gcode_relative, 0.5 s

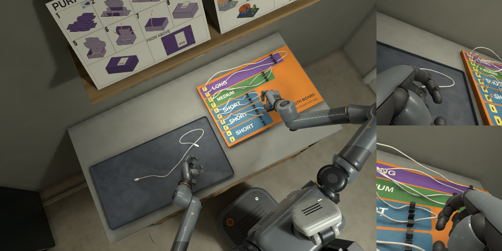R 508 -359 86, 12 16 -98, 78 -62 0, 6, tips 17 30 107, 25 62 109, 6 44 75, -13 40 67. L 485 78 84, -12 -84 -53, -98 2 19, 10, tips 17 -28 107, 26 -64 109, 6 -44 75, -13 -40 67. Base. Camera 286 218 1508, 25 -14 -96, -63 -77 -5

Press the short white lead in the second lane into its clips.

T1 G91 G1 X0.5 Y2.9 Z-7.9 A0.0 B0.0 C0.0 S6.3
T2 G91 G1 X0.0 Y0.0 Z0.0 A0.0 B0.0 C0.0 S10.1
